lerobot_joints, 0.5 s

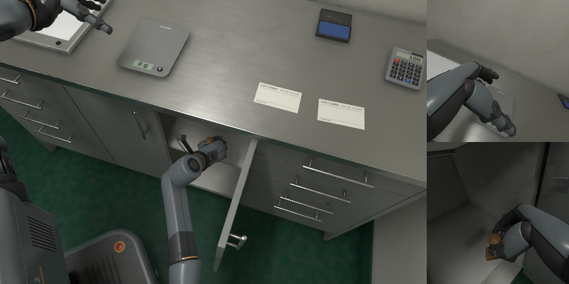R joints 57 16 -69 85 12 -55 121, 626 194 693, 17 66 -73, 97 -25 0, 22, tips 17 25 124, 25 65 125, 6 63 125, -14 57 121. L joints -18 100 73 113 -110 98 -68, 448 386 1137, 81 -15 -57, -19 -98 -2, 96, tips 17 13 122, 29 -106 124, 6 -107 125, -18 -107 121. Torso joints 405. Camera 409 -226 1546, 23 43 -87, 89 -45 2
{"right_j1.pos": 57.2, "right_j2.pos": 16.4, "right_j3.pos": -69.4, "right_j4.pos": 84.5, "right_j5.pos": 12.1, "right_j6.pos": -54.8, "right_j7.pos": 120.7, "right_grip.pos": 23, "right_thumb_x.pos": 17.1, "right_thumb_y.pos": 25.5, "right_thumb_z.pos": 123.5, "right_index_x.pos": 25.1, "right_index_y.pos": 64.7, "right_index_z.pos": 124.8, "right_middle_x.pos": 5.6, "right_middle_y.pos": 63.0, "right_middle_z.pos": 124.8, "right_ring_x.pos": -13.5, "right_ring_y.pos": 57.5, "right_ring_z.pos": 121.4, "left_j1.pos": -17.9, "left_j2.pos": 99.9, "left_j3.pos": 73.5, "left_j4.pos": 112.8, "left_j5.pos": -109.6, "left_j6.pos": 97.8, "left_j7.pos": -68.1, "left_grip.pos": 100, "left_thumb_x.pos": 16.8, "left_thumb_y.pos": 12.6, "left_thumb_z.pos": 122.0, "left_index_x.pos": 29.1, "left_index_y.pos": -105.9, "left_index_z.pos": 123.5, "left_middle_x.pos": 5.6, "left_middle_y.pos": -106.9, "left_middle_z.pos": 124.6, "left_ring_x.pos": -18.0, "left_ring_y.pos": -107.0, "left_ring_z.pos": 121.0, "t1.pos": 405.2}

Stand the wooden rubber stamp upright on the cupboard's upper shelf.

{"right_j1.pos": 62.5, "right_j2.pos": -1.9, "right_j3.pos": -74.5, "right_j4.pos": 51.6, "right_j5.pos": 10.6, "right_j6.pos": -40.0, "right_j7.pos": 125.0, "right_grip.pos": 7, "right_thumb_x.pos": 19.4, "right_thumb_y.pos": 38.5, "right_thumb_z.pos": 120.5, "right_index_x.pos": 24.1, "right_index_y.pos": 55.5, "right_index_z.pos": 122.3, "right_middle_x.pos": 5.6, "right_middle_y.pos": 60.9, "right_middle_z.pos": 124.2, "right_ring_x.pos": -13.6, "right_ring_y.pos": 57.4, "right_ring_z.pos": 121.4, "left_j1.pos": -17.8, "left_j2.pos": 100.0, "left_j3.pos": 73.5, "left_j4.pos": 112.7, "left_j5.pos": -109.5, "left_j6.pos": 97.8, "left_j7.pos": -68.2, "left_grip.pos": 100, "left_thumb_x.pos": 16.8, "left_thumb_y.pos": 12.6, "left_thumb_z.pos": 122.0, "left_index_x.pos": 29.1, "left_index_y.pos": -105.9, "left_index_z.pos": 123.5, "left_middle_x.pos": 5.6, "left_middle_y.pos": -106.9, "left_middle_z.pos": 124.6, "left_ring_x.pos": -18.0, "left_ring_y.pos": -107.0, "left_ring_z.pos": 121.0, "t1.pos": 403.8}
